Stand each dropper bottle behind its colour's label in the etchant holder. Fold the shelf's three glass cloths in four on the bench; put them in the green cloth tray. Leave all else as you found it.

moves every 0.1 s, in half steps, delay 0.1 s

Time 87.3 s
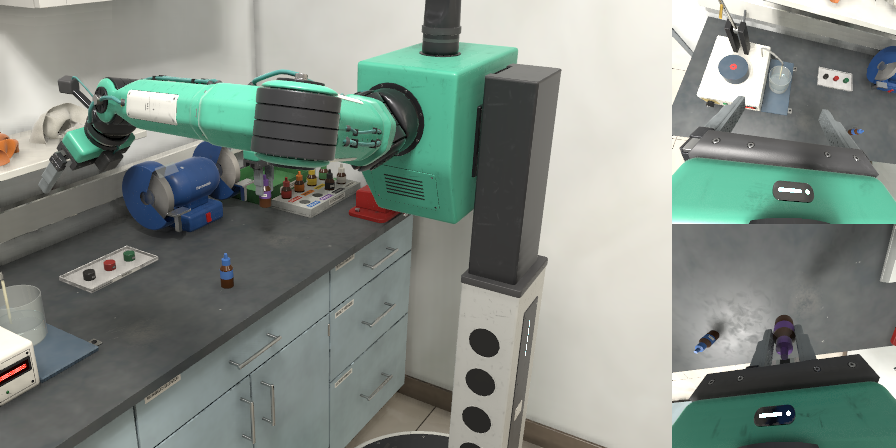C524 R453672698500600500553500585031e537628738 L387607541441571538554500584110e489560458

R535498594
R533498594e550478529
R534500592
R535498594
R535498594
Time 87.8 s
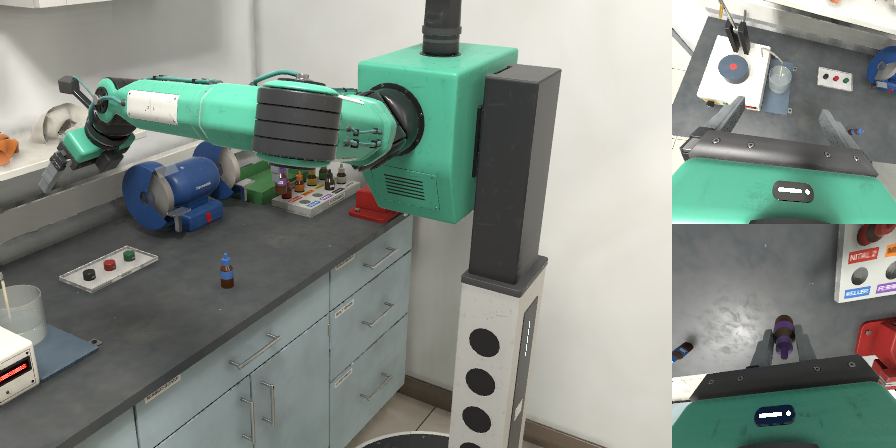C524 R462672725500600500553500585031e553624746 L387607541441571538554500584110e489560458

R536498591
R538500590
R540500590
R540500585
R541500583e534482510
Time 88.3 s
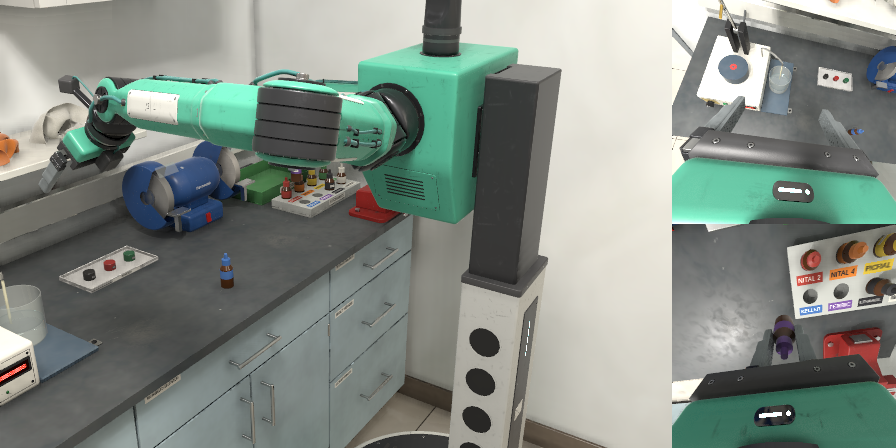C524 R472672750500600500553500585031e565620750 L387607541440571538554500584110e489560458

R545502581e532482509
R544502579e528488506
R542508574e523492504
R537518561
R524532540
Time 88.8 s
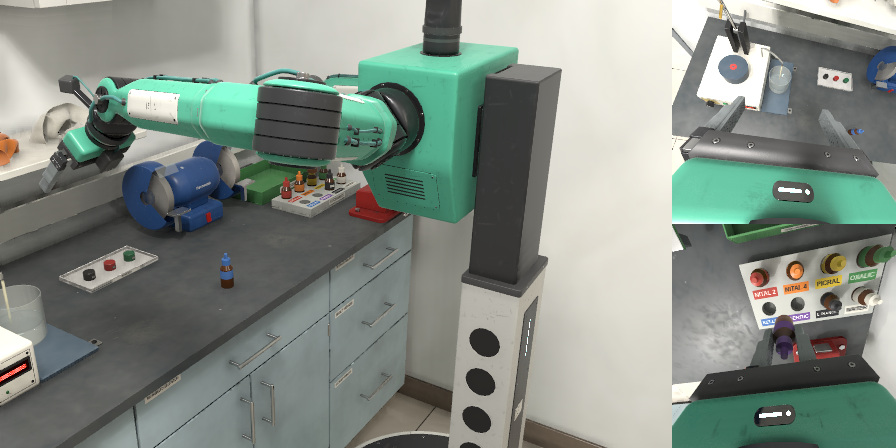C524 R483673773500600500553500585031e574616753 L387607541440571538554500584110e489560458

R511544517
R503552503
R502554499
R502544499
R504530499
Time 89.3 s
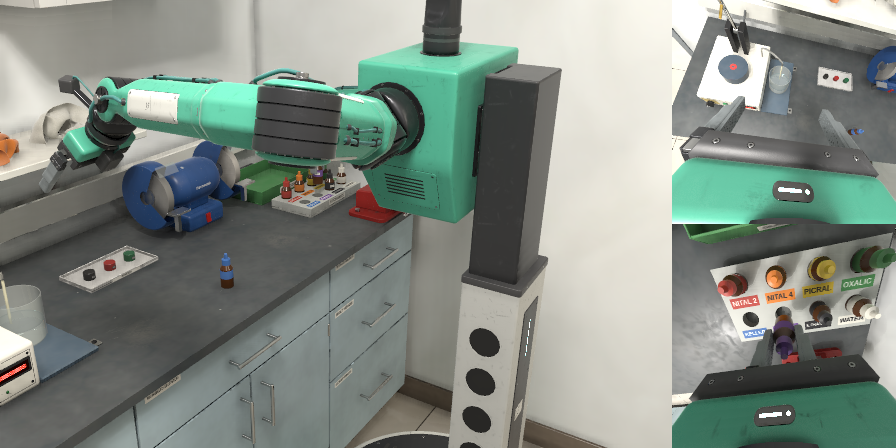C524 R486686778500600500553500585031e575620751 L387607541441571538554500584110e489560458

R502512499
hold
hold
R501498497
hold
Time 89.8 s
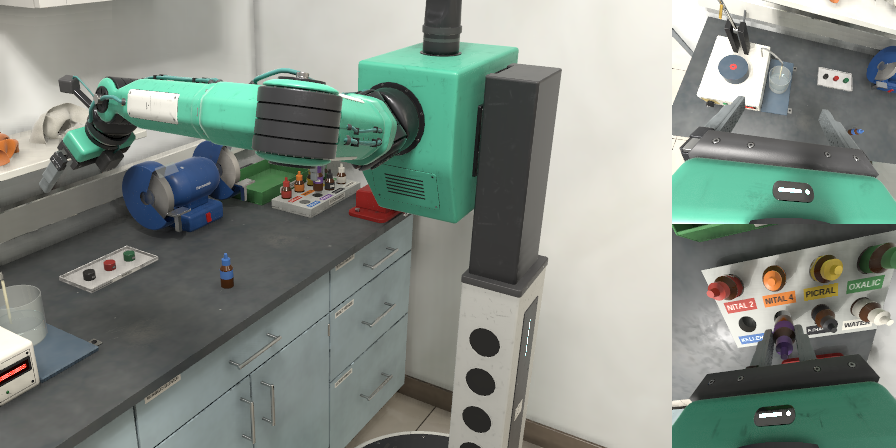C524 R486690778500600500553500585031e574622751 L387607541440571538554500584110e489560458

hold
hold
R501498497
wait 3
R502504499
R502510499
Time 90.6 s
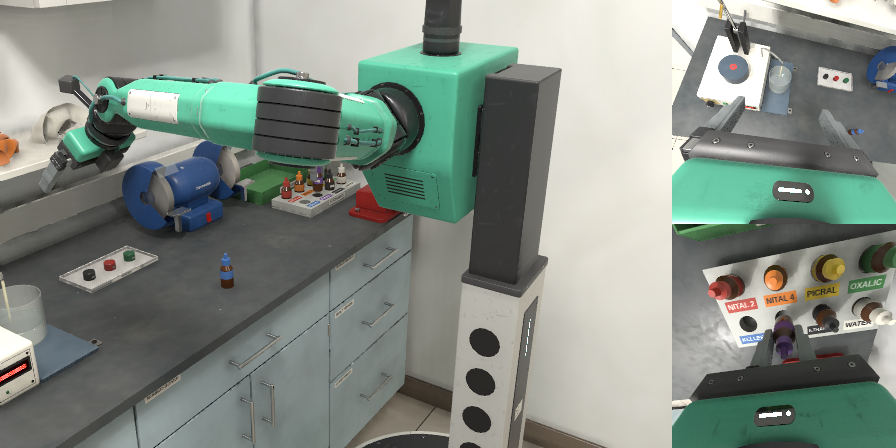C524 R486690778500600500553500585031e574622751 L387607541440571538554500584110e489560458

R502518499
R503524501
R503528501
R500526500
R502520499
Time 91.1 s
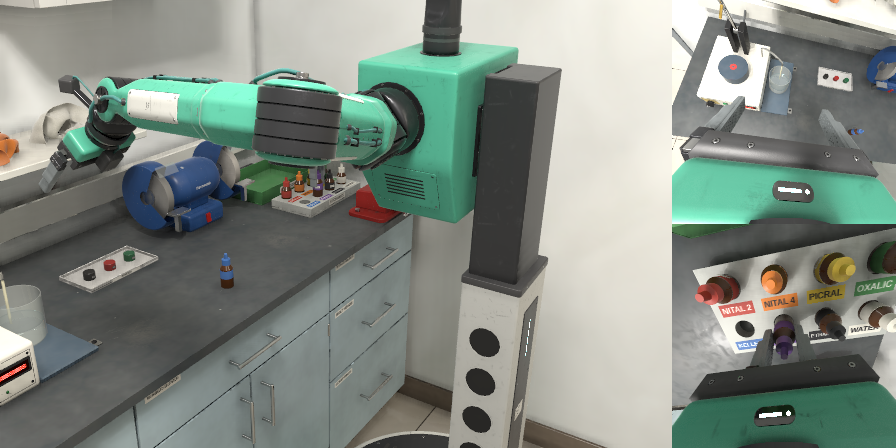C524 R486696778500600500553500585031e573624750 L387607541440571538554500584110e489560458

R502514499
R502506499
hold
hold
R502500499500500500519
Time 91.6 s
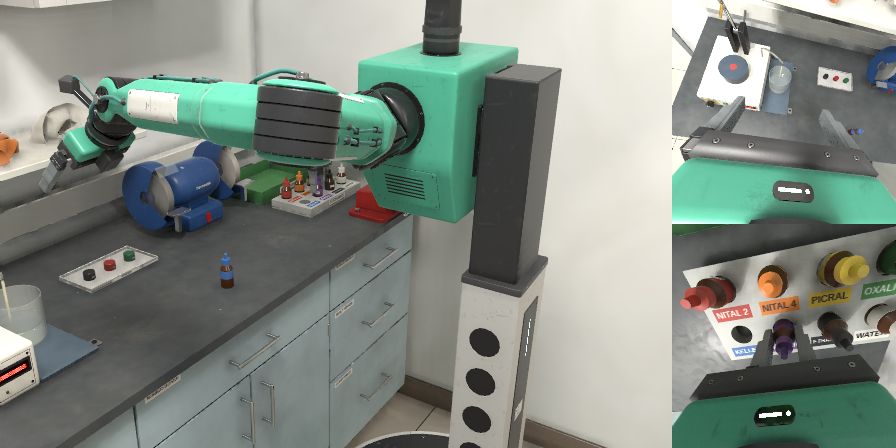C524 R486700778500600500553500585031e573626749 L387607541441571538554500584110e489560458

hold
hold
hold
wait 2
R502480499
R502460499e506478509
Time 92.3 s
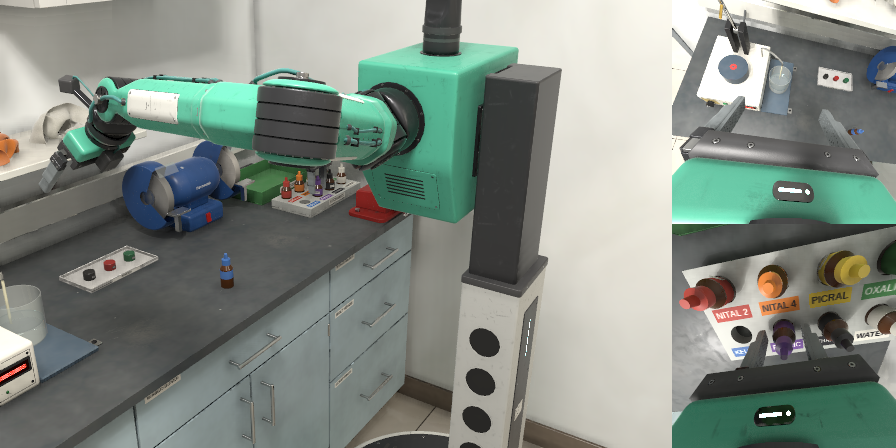C524 R486700778500600500553500585050e573626749 L387607541440571538554500584110e489560458

R502440499
R502426499
R500426494
R494434485500500500503
R483452462
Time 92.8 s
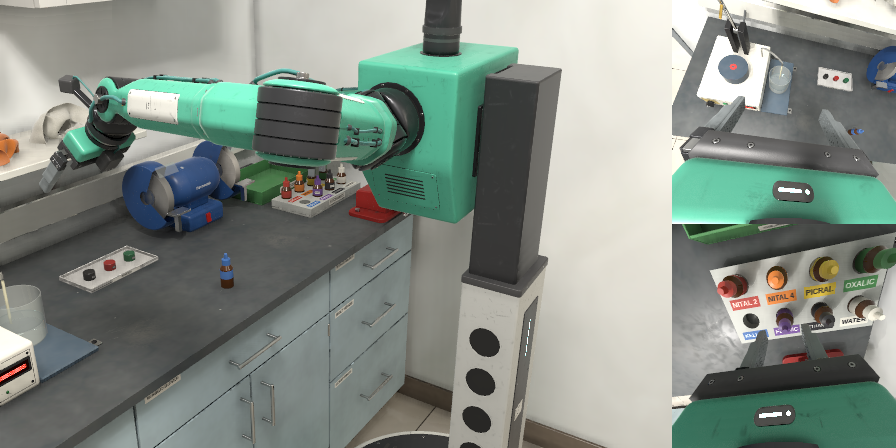C524 R486684778500600500553500585050e575619752 L387607541440571538554500584110e489560458

R469468437500500500503
R459482419
R456490412
R459494409e458508493
R461494408
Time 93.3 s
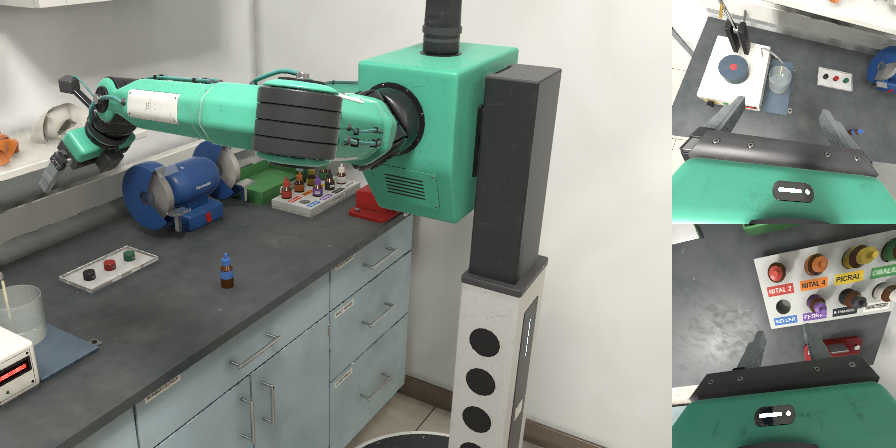C524 R477676760500600500553500584056e570620751 L387607541440571538554500584110e489560458

R464494409
R468496407498500501503
R467498406
R467498406
R469498407
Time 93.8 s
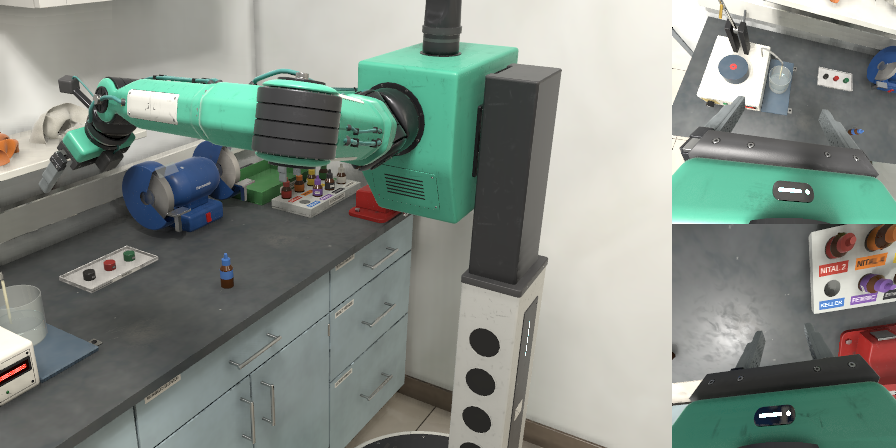C524 R466676734500600500554500584059e558624748 L387607541441571538554500584110e489560458

R469498407e446512478
R471498406
R469498407
R469498407
R469498407
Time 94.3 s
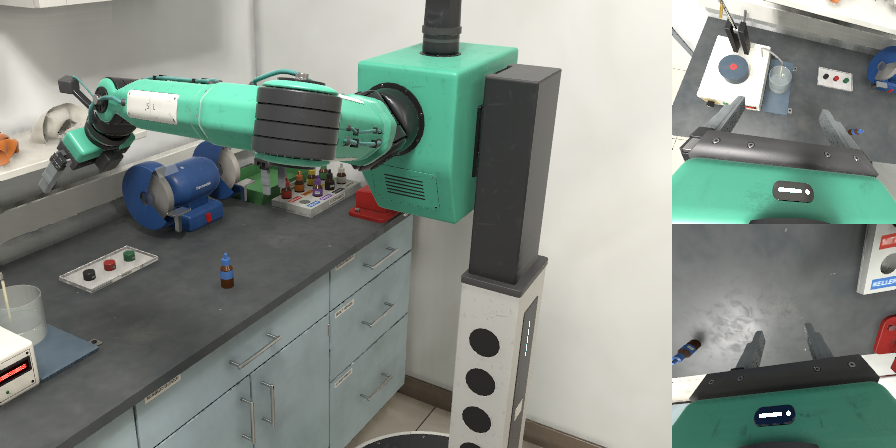C524 R457675708500600500554500584059e544628741 L387607541441571538554500584110e489560458

R469500407
R469500407e438508458
R469498407
R469496407
R469498407
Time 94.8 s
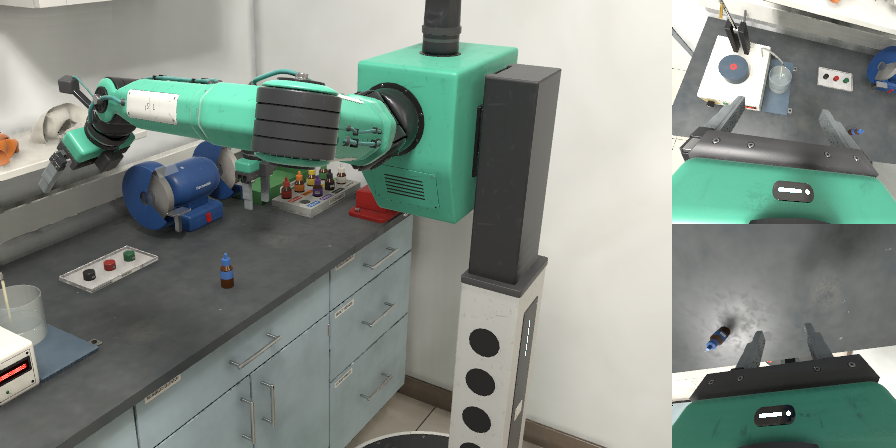C524 R448676681500600500553500585059e527632729 L387607541440571538554500584110e489560458

R469498407
R471498406
R471498406
R469498407e445498432
R472502412e450494434
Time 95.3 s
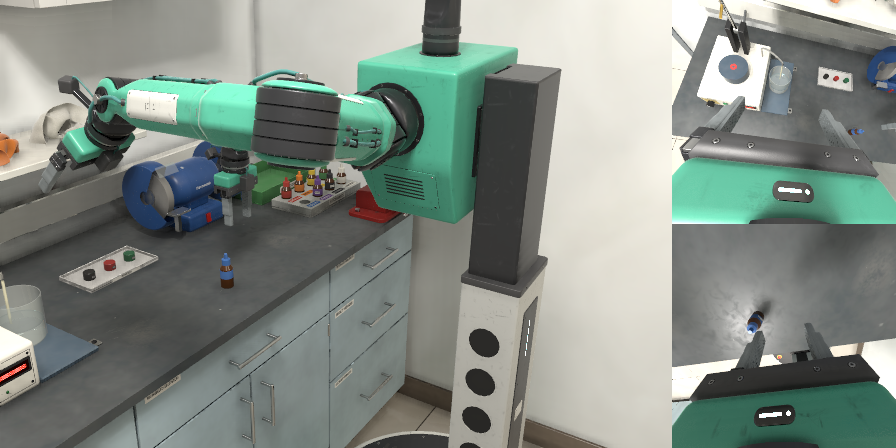C524 R439676655500600500553500585059e511634712 L387607541441571538554500584110e489560458

R479518437
R490534463
R496538484
R501530497
R503514501
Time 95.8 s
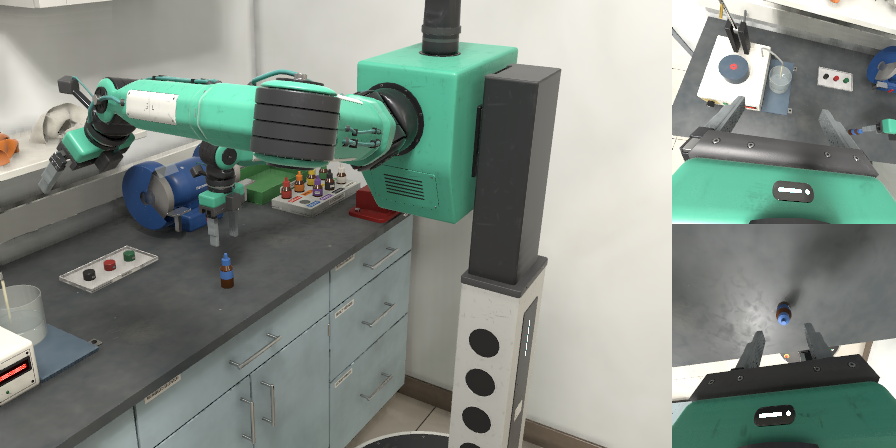C524 R433682639500600500553500584059e504636699 L387607541441571538554500584110e489560458

hold
hold
hold
hold
R503498503
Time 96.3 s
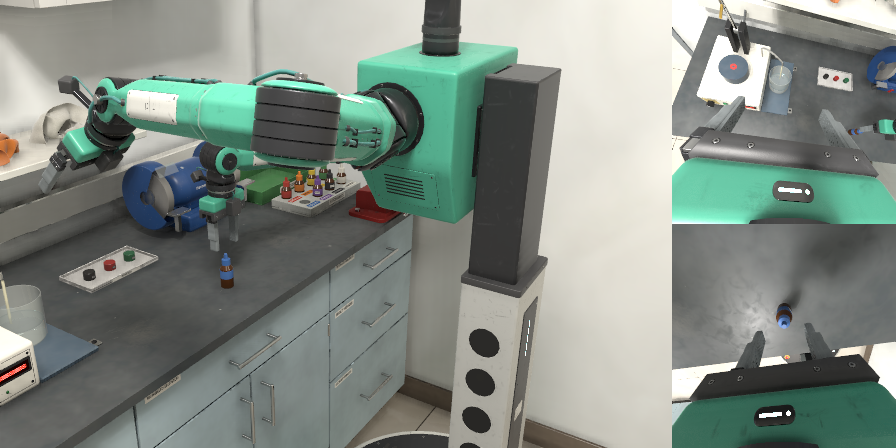C524 R433684639500600500553500585059e504637699 L387607541441571538554500584110e489560458

hold
hold
R504498500
hold
hold
R503510501
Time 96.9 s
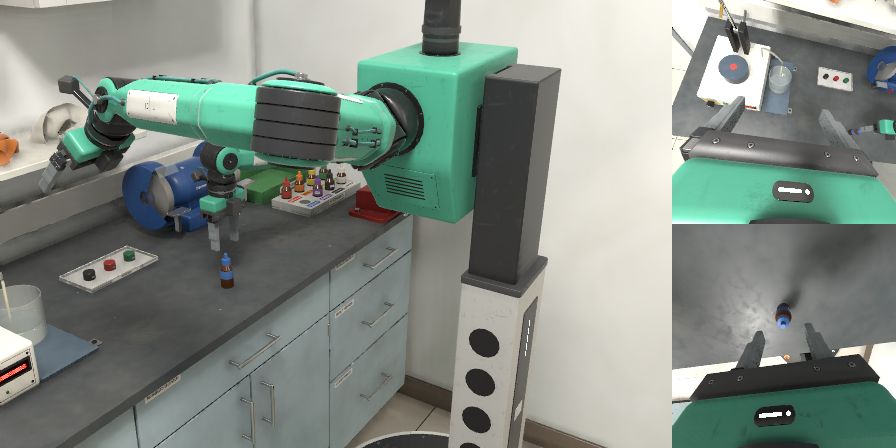C524 R433684640500600500553500585059e505637700 L387607541441571538554500584110e489560458

R503524501
R503538501
R502546499500500500495
R502552499
R502552499500500500494
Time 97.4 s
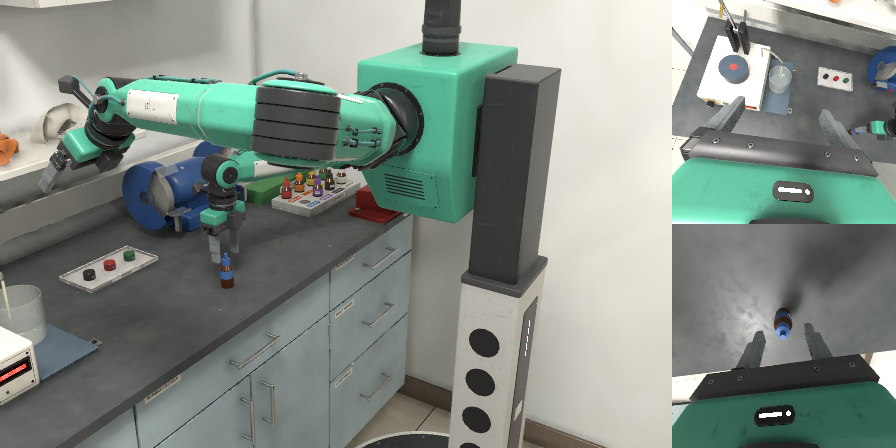C524 R433694640500600500553500585054e506640698 L387607541441571538554500584110e489560458

R503540501
R503526501
R503512501
R503502501
hold
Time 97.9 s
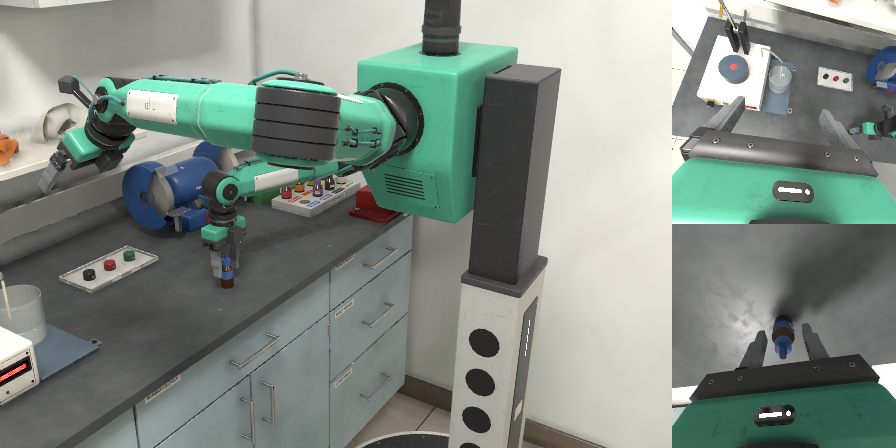C524 R433702640500600500553500585052e507644696 L387607541441571538554500584110e489560458

hold
R503498501498500501471
hold
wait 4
R502498499501500502490
hold
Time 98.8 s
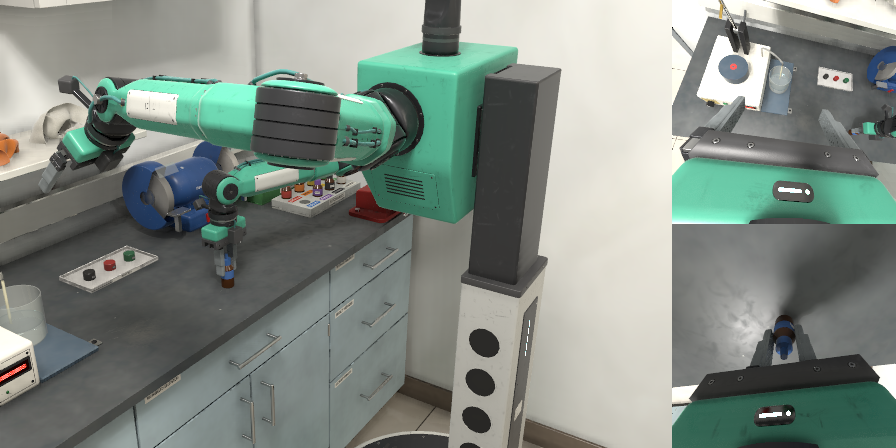C524 R433702640500600500553500585031e508644696 L387607541441571538554500584110e489560458

hold
hold
hold
R503478501e491486504
R503454501e487478510
R503432501e485472510
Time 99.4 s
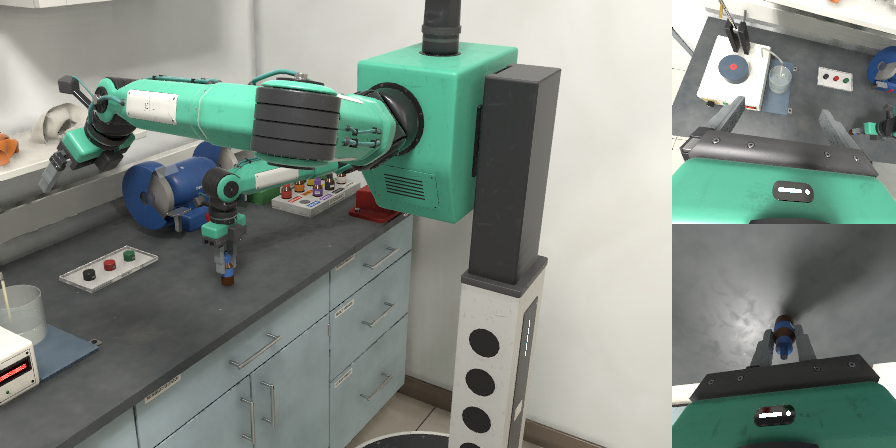C524 R433699640500600500553500585031e507643697 L387607541441571538554500584110e489560458

R503418501
R503410501
R504414505
R507428519
R514444535
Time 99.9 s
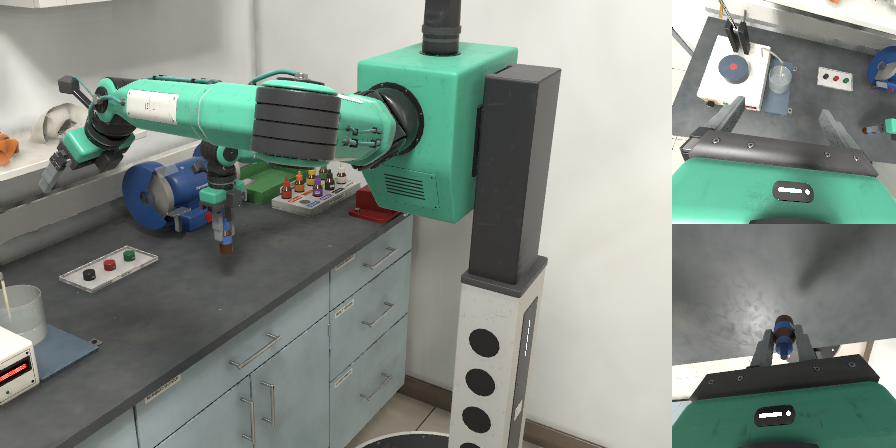C524 R433677640499600500553501585031e504635701 L387607541441571538554500584110e489560458

R522468560
R528488581
R532496591e542492563
R532498593
R531498593
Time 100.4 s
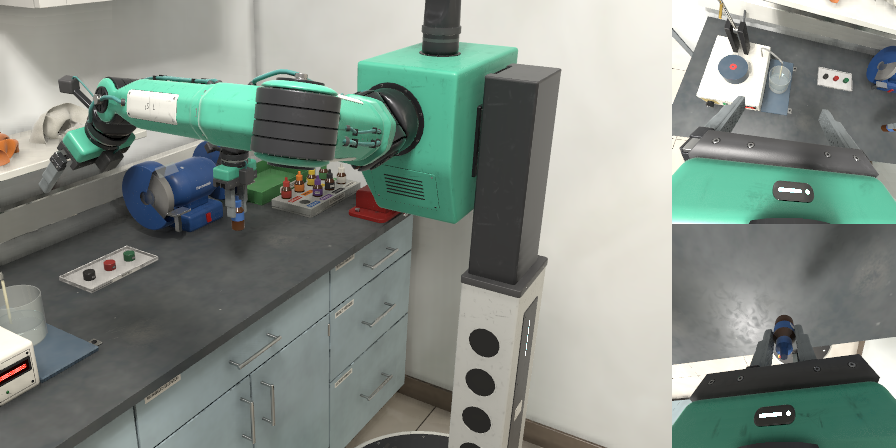C524 R440672660499600500553501585031e512632715 L387607541441571538554500584110e489560458

R532500593
R532498593502500499500
R532498593
R532498593
R531498593e551484542
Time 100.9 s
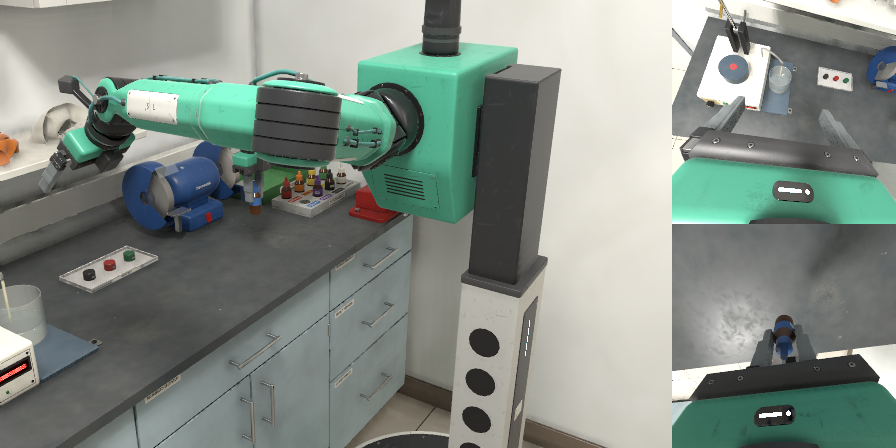C524 R448672686500600500553500585031e527631730 L387607541441571538554500584110e489560458

R531498593e552482539
R531498593e551484536
R532500593e552484533
R532498593
R531498593
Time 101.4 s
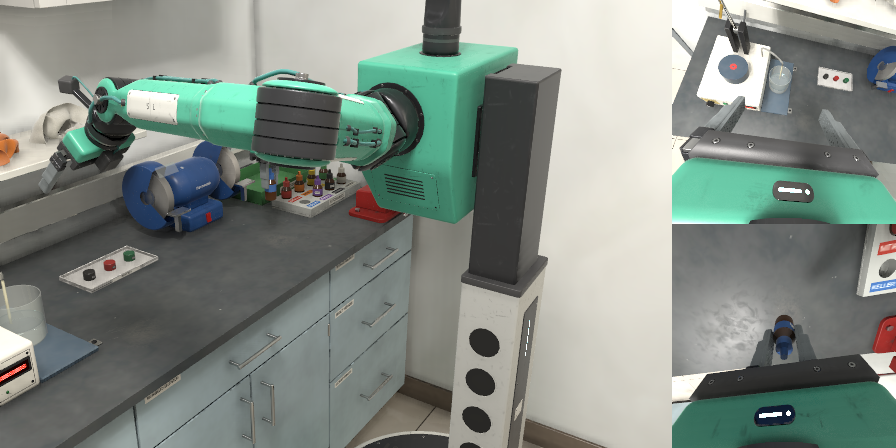C524 R456672712500600500553500585031e542626741 L387607541441571538554500584110e489560458

R532498593
R534498592
R536500591
R537502587
R538502584
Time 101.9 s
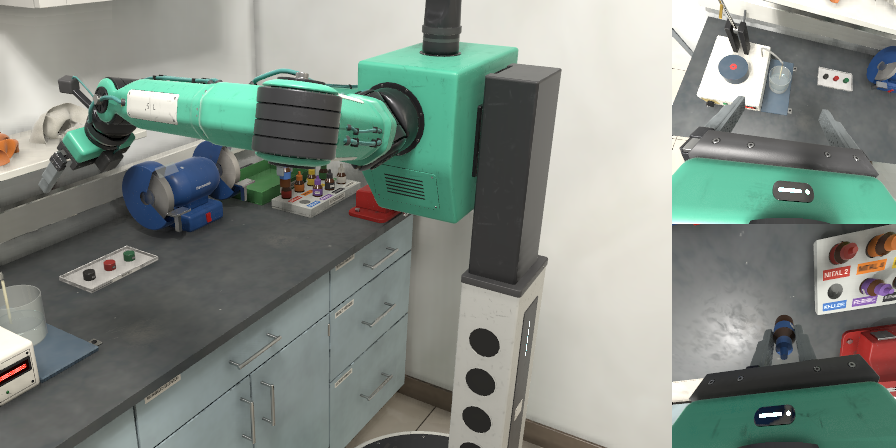C524 R464672738500600500553500584031e556623747 L387607541441571538554500584110e489560458

R540500583
R543502580e536482514
R540510573
R533518560
R521532537
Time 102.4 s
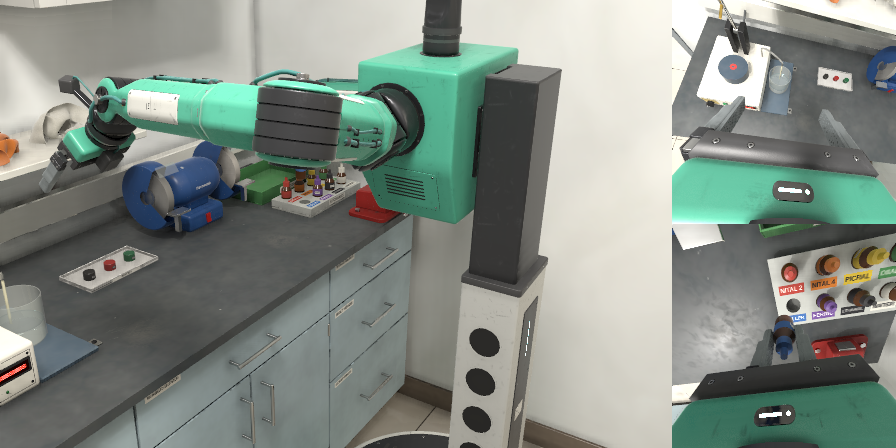C524 R475674760500600500553500585031e567619751 L387607541440571538554500584110e489560458

R511544517
R504552505
R503554501
R504544499
R504530499
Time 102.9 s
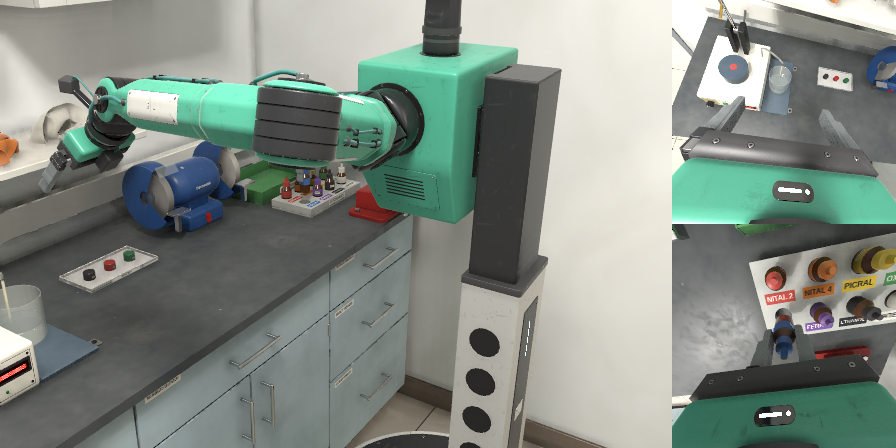C524 R477687764500600500554500584031e569623750 L387607541441571538554500584110e489560458

R502514499
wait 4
R502498499
R501498497
hold
hold
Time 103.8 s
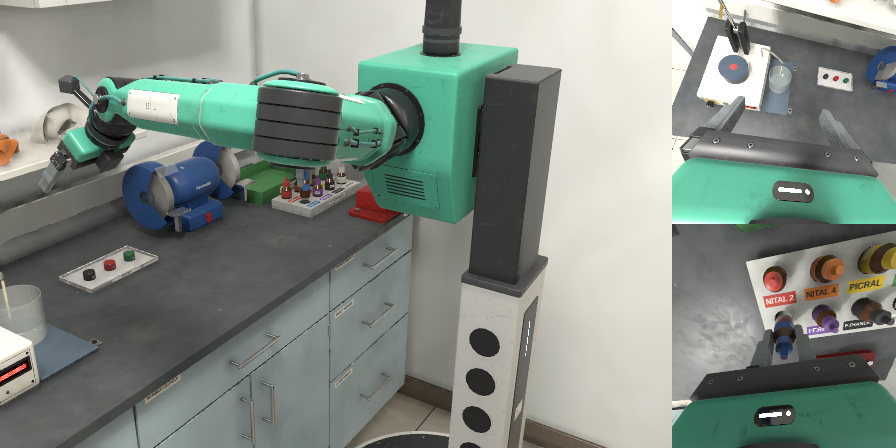C524 R477691764500600500554500584031e568625749 L387607541440571538554500584110e489560458

hold
R502502499
R502510499
R502518499
R503524501
R503526501
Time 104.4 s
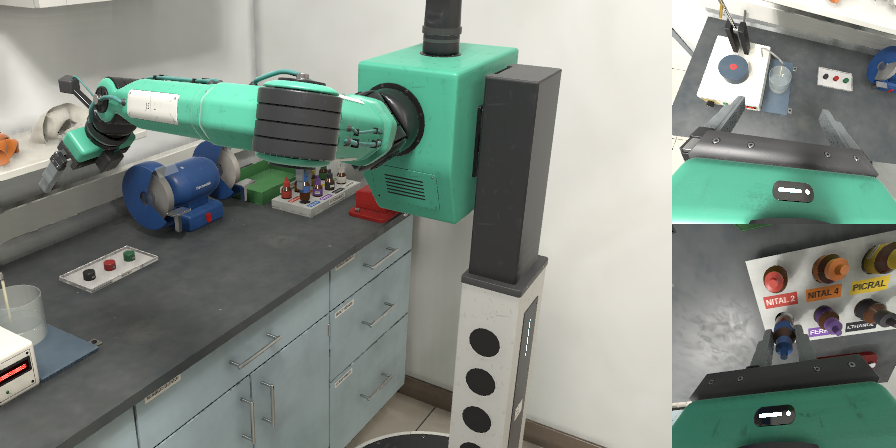C524 R476693763500600500553500585031e568626749 L387607541440571538554500584110e489560458

R502526499
R502522499
R502514499
R502506499
hold
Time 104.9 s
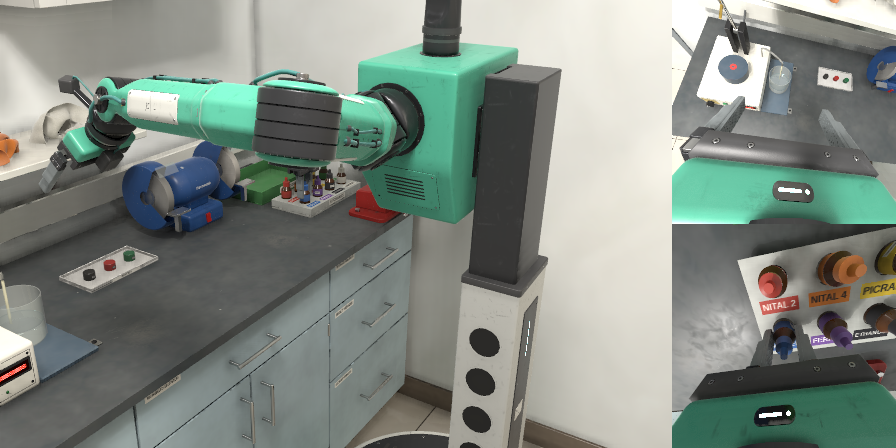C524 R476700764500600500554500584031e567629747 L387607541441571538554500584110e489560458

hold
hold
R502500499500500500519
hold
hold
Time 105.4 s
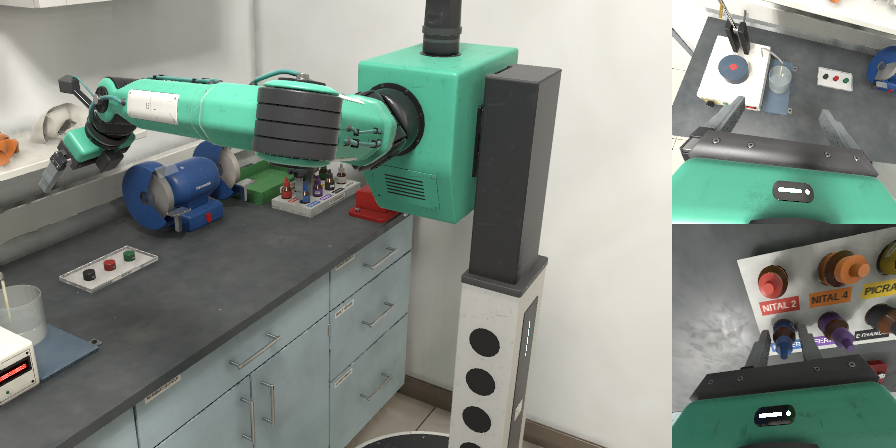C524 R476700763500600500553500585049e567629747 L387607541440571538554500584110e489560458

hold
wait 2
R502488499e497490503 L498496522
R502476499 L493494548500500500494
R501464502 L489494571499500498500
R502456499 L485492588499500498492
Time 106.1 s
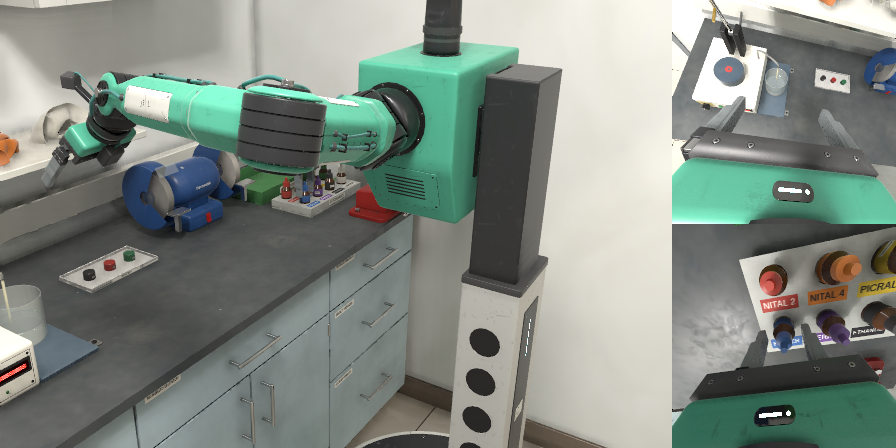C524 R477697763500600500553500585050e567627748 L385606548441571538554500584104e484562459

R502452499 L483492593499500498500
R502452499 L483492593499500498496
R503452501 L486490594497500499500
R502452499 L486490594497500499497e382642599
R502454499 L485492597
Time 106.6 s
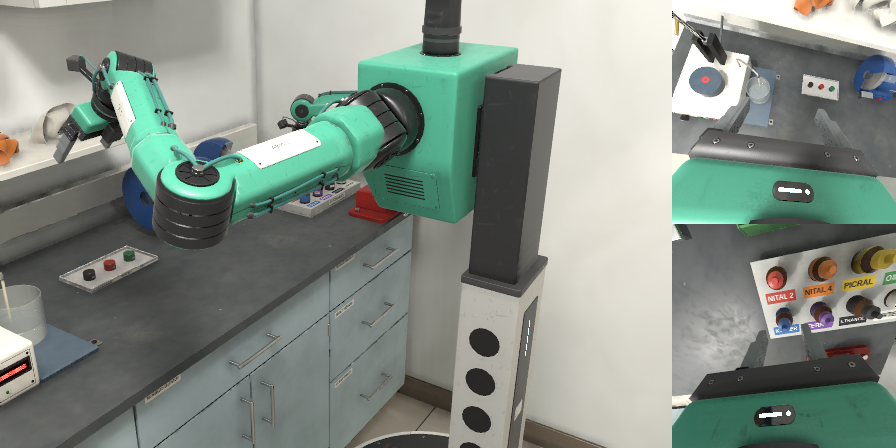C524 R476684763500600500554500584050e569623750 L380605574442573537554500584094e453591472

R504454499 L485490598498500501496
R505456491 L487490598
R507458484 L486488596499500498496
R510462470 L486490594
R510464460 L485490592498500501497
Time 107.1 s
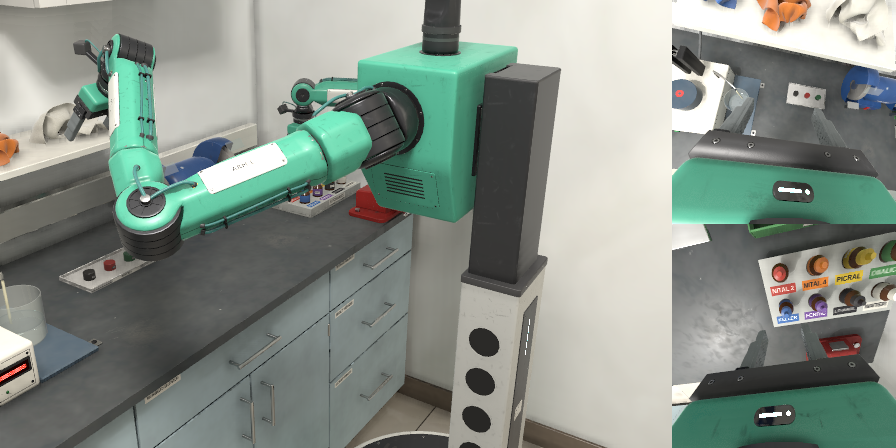C524 R477672761500600500554500584050e570619751 L374603601444574536553499585086e429611503

R511466452 L485490592498500501500
R512466448500500500497 L485490592500500500496
R512468448 L485490592499500498500
R512470448e497490503 L485490592499500498496
R512470448 L485492592
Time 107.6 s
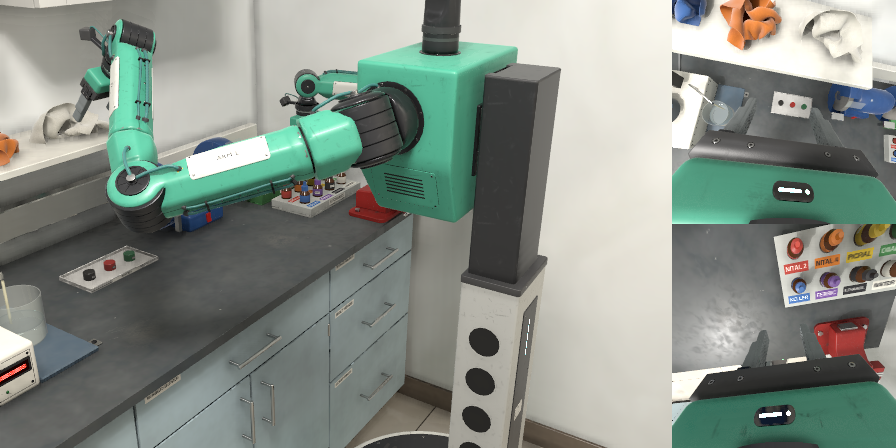C524 R480663747500600501554500584047e573617752 L369601627445576535553500585075e419612531

R512468448 L485492592500500500497
R512468448 L485490592
R511470451 L485490588500500500500e496474583
R510476460 L488492567
R506482472 L492494544500502500500
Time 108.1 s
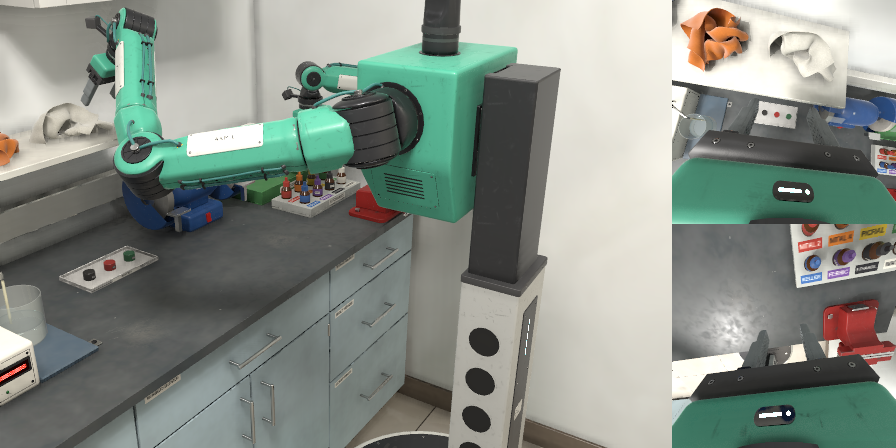C524 R482656734500600500554500584047e573615753 L364599652445577534553500585072e416606556

R504490483 L497498519
L499496503500500500497
L500498496502500499497
L501498497503500501500
hold
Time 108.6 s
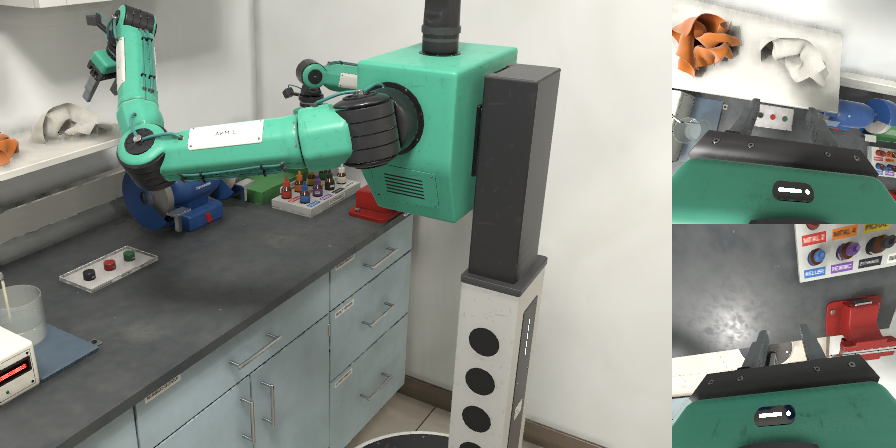C524 R483654731500600500554500584047e573615753 L363599657446577534554500584069e416604562

L501498497
hold
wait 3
R501498497 L500498494
R500498496 L499498492
hold
